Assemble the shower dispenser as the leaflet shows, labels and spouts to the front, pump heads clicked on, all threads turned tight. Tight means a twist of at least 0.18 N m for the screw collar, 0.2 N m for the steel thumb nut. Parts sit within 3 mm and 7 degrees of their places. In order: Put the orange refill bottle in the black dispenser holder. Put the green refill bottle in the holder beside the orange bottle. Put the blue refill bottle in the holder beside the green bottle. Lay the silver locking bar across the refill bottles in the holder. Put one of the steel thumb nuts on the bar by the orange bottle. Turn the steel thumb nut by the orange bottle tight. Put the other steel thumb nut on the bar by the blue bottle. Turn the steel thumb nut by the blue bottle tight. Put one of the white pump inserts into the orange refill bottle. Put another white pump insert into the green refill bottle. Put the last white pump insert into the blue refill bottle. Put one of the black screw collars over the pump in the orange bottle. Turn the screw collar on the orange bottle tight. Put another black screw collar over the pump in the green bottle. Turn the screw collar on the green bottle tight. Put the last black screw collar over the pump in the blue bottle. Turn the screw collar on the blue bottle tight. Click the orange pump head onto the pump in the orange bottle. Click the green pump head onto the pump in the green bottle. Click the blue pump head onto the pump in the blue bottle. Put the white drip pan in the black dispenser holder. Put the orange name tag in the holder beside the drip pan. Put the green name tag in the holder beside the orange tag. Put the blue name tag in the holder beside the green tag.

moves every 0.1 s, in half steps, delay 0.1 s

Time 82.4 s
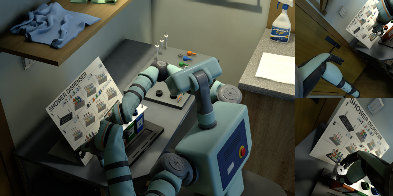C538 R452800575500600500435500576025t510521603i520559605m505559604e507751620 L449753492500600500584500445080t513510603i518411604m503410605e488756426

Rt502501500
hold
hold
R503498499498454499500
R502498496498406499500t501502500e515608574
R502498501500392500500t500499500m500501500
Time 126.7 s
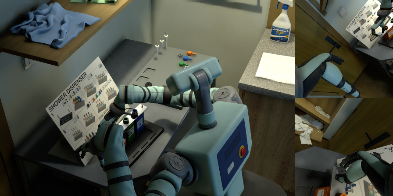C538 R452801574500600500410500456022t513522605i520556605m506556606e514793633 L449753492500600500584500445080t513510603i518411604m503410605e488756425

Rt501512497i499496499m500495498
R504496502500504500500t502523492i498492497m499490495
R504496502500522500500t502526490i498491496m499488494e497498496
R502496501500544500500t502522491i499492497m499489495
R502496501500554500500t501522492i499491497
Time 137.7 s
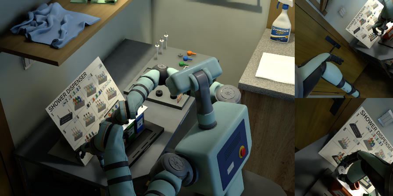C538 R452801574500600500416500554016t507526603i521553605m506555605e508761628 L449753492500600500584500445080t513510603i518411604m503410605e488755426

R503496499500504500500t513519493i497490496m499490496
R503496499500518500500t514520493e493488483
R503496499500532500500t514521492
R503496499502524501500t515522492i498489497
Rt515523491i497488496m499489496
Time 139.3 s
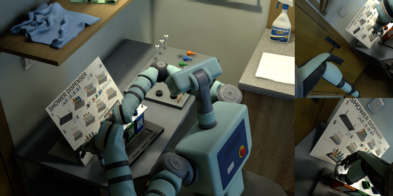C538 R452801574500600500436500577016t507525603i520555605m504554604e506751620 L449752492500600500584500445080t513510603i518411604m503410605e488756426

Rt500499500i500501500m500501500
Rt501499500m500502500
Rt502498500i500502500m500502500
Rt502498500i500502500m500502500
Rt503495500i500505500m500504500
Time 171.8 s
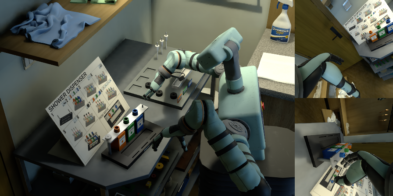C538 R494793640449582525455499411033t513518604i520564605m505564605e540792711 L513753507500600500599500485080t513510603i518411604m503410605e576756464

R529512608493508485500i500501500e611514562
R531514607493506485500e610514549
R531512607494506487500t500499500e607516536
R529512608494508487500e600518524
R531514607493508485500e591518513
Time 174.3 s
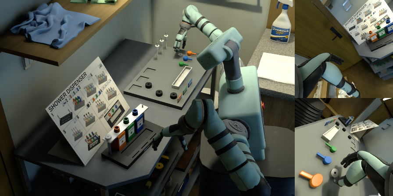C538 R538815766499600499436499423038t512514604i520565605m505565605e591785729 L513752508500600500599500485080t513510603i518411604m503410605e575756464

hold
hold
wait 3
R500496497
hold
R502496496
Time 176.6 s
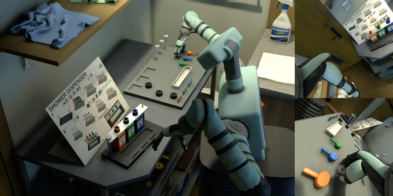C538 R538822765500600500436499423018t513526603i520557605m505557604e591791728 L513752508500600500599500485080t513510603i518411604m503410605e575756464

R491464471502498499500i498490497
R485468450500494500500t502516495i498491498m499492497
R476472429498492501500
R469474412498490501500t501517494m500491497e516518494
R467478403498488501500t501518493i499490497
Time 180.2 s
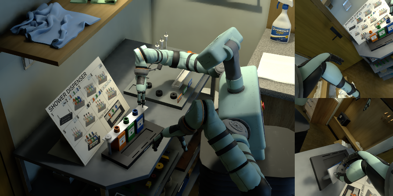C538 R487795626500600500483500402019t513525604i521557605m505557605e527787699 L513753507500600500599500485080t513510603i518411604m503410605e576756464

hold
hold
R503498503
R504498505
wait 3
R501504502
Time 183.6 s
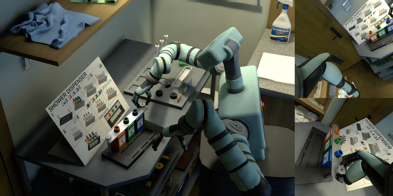C538 R487800626501600501414502450025t513522604i520561605m506560605e530783704 L513752508500600500599500485080t513510603i518411604m503410605e576756464

R500498500498390501500t499501500i500499500m500499500
R501498502498398501500t501513497i499494499m500494498
R501496502498430501500t500501500i500498500m500499500
Rt500510498i499495499m500495499
R503496500501532502500t500518494i499492498m499492497e505500506
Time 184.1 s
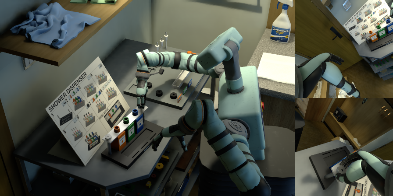C538 R487800626500600500479500402021t514523604i520557605m506558605e528790700 L513752508500600500599500485080t513510603i518411604m503410605e576756464

R503498500501584502500
R501498502500606500500t501516495m500492498e512468524
R501496502500608500500t501513496i500495499m500493498
R500496500500608500500t500511497m500494498
R501498502498610501500t500508498i500497499m500496499e471422474
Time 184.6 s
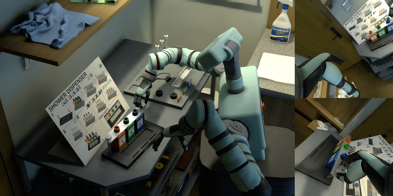C538 R487800626501600501420501440018t513525604i520556605m506557605e530783704 L513752507500600500599500485080t513510603i518411604m503410605e576756464

R501498502498610501500t500503500i499499500m500499500
R501496502498602501500t500500499i499501500m500501500
R501496504500572503500t500499500i499502500m500501500
Rt500499500i500502500m500502500
R501496502499468498500t501499500i500502500m500503500
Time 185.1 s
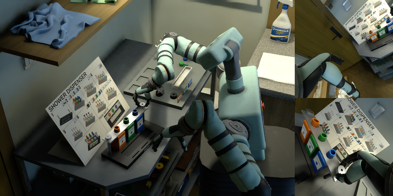C538 R487800626499600500404499529023t513522604i520558605m506558605e522758694 L513753507500600500599500485080t513510603i518411604m503410605e576756464

R503498500500416497500i500502500m500502500e525602549
R503498503500394500500i500501500
R503498503498390501500
R501498502498390501500t500498500e531586521
R501496502498390501500t499501500i500498500m500498500
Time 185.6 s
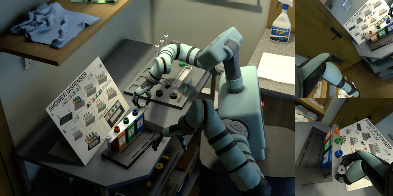C538 R487800626501600501409501459025t514522604i520559605m506560605e528778703 L513752508500600500599500485080t513510603i518411604m503410605e576756464

R501496502497390500500t499502500i500499500m500499500e500554487
R501498502497396500500t500512497i500495499m499495498
R500498500498430501500t500501500i500497500m500497500
R502496499498474501500t500506498i500497499m500496499
R503496500500534500500t500515495i499494498m500493498
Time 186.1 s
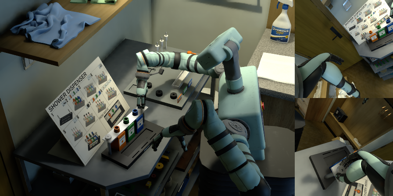C538 R487800626500600500479500402021t514524604i520556605m505557605e528790700 L513752508500600500599500485080t513510603i518411604m503410605e576756464

R501498502502584499500t500520493i499492498m500492497e518484524
R501498502500604500500t500518494i499494499
R501496502500608503500i499493499e499452511
R501496502500610500500t500515496i499494499m499493498
R500498500498610501500t500510497i499496499m499495499
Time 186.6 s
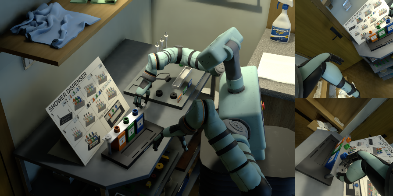C538 R487800626500600501414501448018t513526604i520556605m506557605e529779704 L513752507500600500599500485080t513510603i518411604m503410605e576756464

R501498502498610501500t500503499i500499499m500498499
R501496504498602501500t500500499i500501500m501501500
R501496504500570500500t500499500i500501500m501501500
R503496503500536500500t500499500i500502500m500502500e487468472
R503496503500514500500t500499500i500503500m500503500
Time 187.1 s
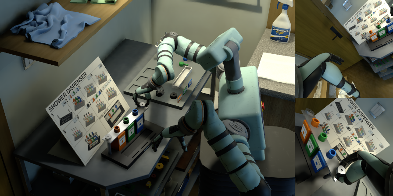C538 R487800626500600500404500529022t513522604i520557605m506558605e522758693 L513753507500600500599500485080t513510603i518411604m503410605e576756464

Rm500501500
Ri500501500
hold
hold
hold
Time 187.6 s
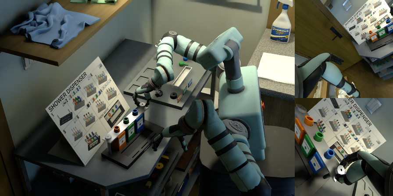C538 R487800626500600500405500533025t513521604i520559605m506559605e521757692 L513753507500600500599500485080t513510603i518411604m503410605e576756464

R502498499499454498500
R503498497499408498500
R503498503498392501500t500498500m500501500
R501498504498390501500i500501500m499501500e537602539
R500498503498390501500t499497500
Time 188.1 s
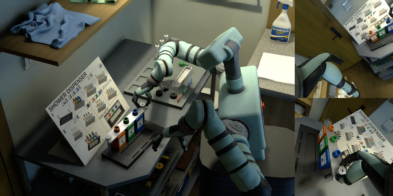C538 R487800625501600501402501478025t513521604i520559605m506559605e526774701 L513752507500600500599500485080t513510603i518411604m503410605e576756464

R500498500498390501500t499501501i500498501m499498501e515570503
R500498500498392501500t499503501i500496501m500496501
R501498502498398501500t500501500i500498500m500498500e487534475
R501496502498430501500t501508499i499497499m500497499
Rt500502500i500499500m500498500
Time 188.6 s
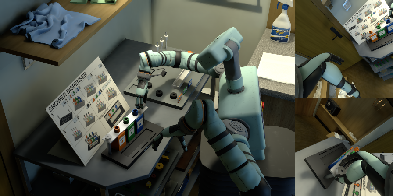C538 R487800626500600500474500404024t513521605i520557605m505557605e528790700 L513752507500600500599500485080t513510603i518411604m503410605e576756464

R503498500500530500500t500502500i500499500m500499500
R503498500500580500500t500504499i500499500m500499500
R504496502500602500500t501509498i499496499m500497499e512468524
R504496499500604500500t501510498
R503496497500604500500t502508498i500496499m500496499
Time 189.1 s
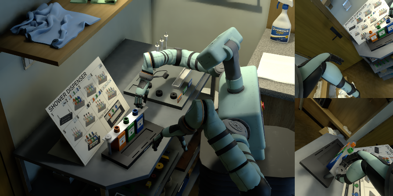C538 R487800626501600501428501430020t511523604i520556605m505555605e530783704 L513752508500600500599500485080t513510603i518411604m503410605e576756464

R503496497498606501500t502505499i500497499m500498499e472428476
R503496497500606503500t501502500i500499500m500499500
R502496499501600502500t501499500i500501500m500501500
R500494500501570502500t501499500i500502500m500501500
Rt501498500i500503500m500502500
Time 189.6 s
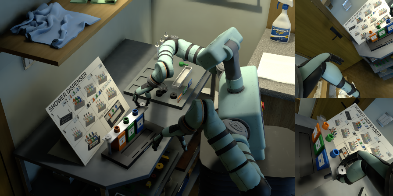C538 R487800626500600500401500517022t510522604i520556605m505556605e522761695 L513753507500600500599500485080t513510603i518411604m503410605e576756464

R503496500500470500500t501498500i500503500m500503500
R504498502500420500500t501497500i500503500m500503500e525594546
R502498506500398500500
R502498506500394500500
R501498502498394501500i500501500m500501500e528578518
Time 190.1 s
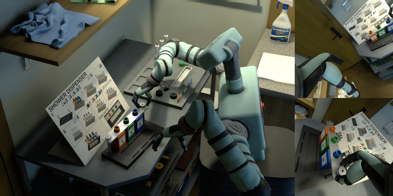C538 R487800626501600501406501465029t512518604i520560605m505560605e528779703 L513752508500600500599500485080t513510603i518411604m503410605e576756464

R501498502498396501500t501504500i500498500m500497500
R501498502498396501500i500499500m500498500e499550486
R501498502498400501500t502515497i499493499m500493498
R501498502498430501500t501502500i500497500m500497500
Rt501510497i500496499m500496498
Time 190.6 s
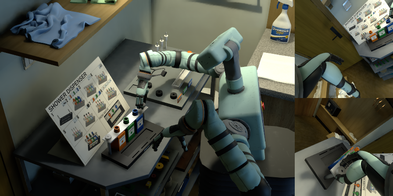C538 R487800626500600500474500403020t514523604i520556605m505556605e528790701 L513752507500600500599500485080t513510603i518411604m503410605e576756464

R502496499502532499500t500515495i499495499m500494498
R502498499502582499500t499513496i499496499m500495498e515484521
R502496499501602502500t499513496
R502496499501604502500t499512497e499454511
R500496500498604501500t500511497
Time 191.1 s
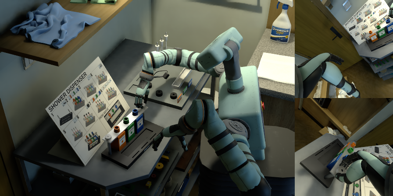C538 R487800626500600501435501424018t514524604i519555605m506556604e530785704 L513752508500600500599500485080t513510603i518411604m503410605e576756464

R500496500498604501500t500508498i500498499m500496499
R502496499500606500500t500503499i500499500m500499500
R501496502498600501500t501500500i500501500m500501500
R501496502498568501500t501499500i500502500m500501500
R501496502500534500500t501499500i500502500m500502500e487470475
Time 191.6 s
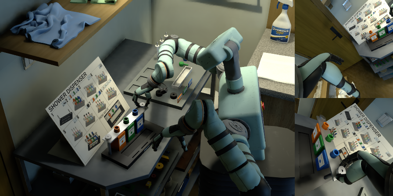C538 R486800626500600500401500517021t513522604i520555605m506557605e522760695 L513753507500600500599500485080t513510603i518411604m503410605e576756464

R503496503500514500500t501498500i500503500m500502500
Ri500502500
hold
hold
Rt500499500i500501500m500501500
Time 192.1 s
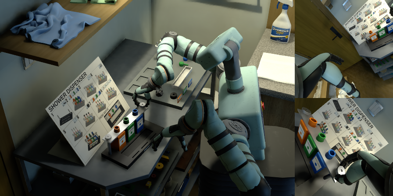C538 R486800626500600500404500527026t513520604i520558605m506559605e522759693 L513753507500600500599500485080t513510603i518411604m503410605e576756464

Rt499498500
R503498500500476500500i500502500
R506498501499434498500
R505498503499404498500m500501500e535604552
R502498506500396500500
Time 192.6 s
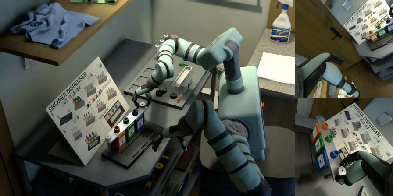C538 R487800625501600500401501484029t513518604i520560605m506560605e526772701 L513753507500600500599500485080t513510603i518411604m503410605e576756464

R501498504498396501500
R501498502498394501500e520572509
R501498502498394501500t500504500i500497500m500496500
R501498502498396501500e491540479
R502498499498416501500t500504500m500496500
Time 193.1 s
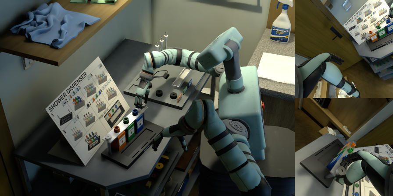C538 R487800626500600500451501413026t513520604i520559605m506559605e530787704 L513752507500600500599500485080t513510603i518411604m503410605e576756464

R502498499500450500500i500497500
R503496500500502500500t501509498m499496499
R504498502500560500500t502520494i499493499m499492497e514492517
R504498502500594500500t502524492i499492498m499490496
R503496500500604500500t503519494i499493498m500492497e506460516
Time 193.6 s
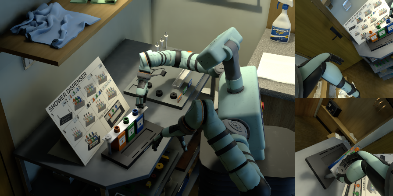C538 R487800626500600500452500412019t512524604i520556605m505555605e530788702 L513752508500600500599500485080t513510603i518411604m503410605e576756464

R502496499500606500500t503516495i499492498m500491497
R502496499501604502500t503512496i499494498m500493498
R502496499500604503500t501507498i500497499m500497499
R502496499498606501500t500501500i500501500m499500500
R503494500500586503500t500499500m500501500
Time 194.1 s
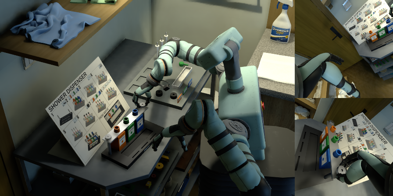C538 R487800626501600500400501492019t511524604i520556605m505556605e526771702 L513753507500600500599500485080t513510603i518411604m503410605e576756464

R501494502503552503500i500502500m500501500e478454461
R501496502501500502500t501499500i500502500m500502500
R503498500500442500500t501498500i500503500m500503500
R503498503500406500500i500501501
R503498503500396500500i500501500
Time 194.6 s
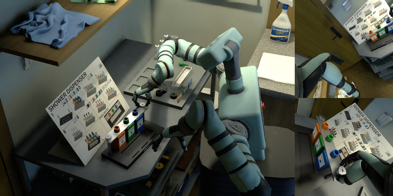C538 R487800625501600500401501484026t511521604i520559605m505560605e526772701 L513753507500600500599500485080t513510603i518411604m503410605e576756464

R503496503498396501500t501498500
R501496502498396501500e520570512
R500498500498394501500t501500500i500499500m501498500
R501500502500396500500t501509499i500497500m500496499e489542478
R501498502500416500500t501501500i500500501m500499500
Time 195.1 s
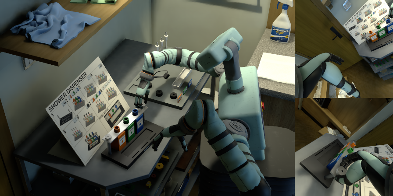C538 R487800626500600500460501408024t512521604i520558605m505558605e529788703 L513752507500600500599500485080t513510603i518411604m503410605e576756464

R503496500498450501500t500502500i500500501m500499500
R502496499500502500500t500513496i499494498m500494498
R501498502502558499500t501525491i499488496m500489496
R503498500500592500500m500490496e516476523
R502496499501604502500t501517495i499494499m500492498
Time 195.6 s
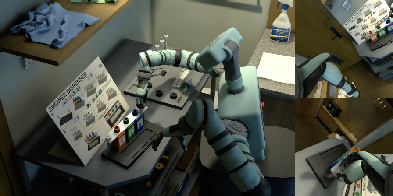C538 R487800626501600500444501417017t513525603i520554604m506555604e530786704 L513752508500600500599500485080t513510603i518411604m503410605e576756464

R502496499500606500500t501514496i499496499m499493498e491446502
R502496499498604501500t502513496i499497499
R500496500498604501500t501506499i500498500m500496499
R501496502500606500500t500500499i500499500m501500500
R501496502501586502500t500499500i500501500m501501500
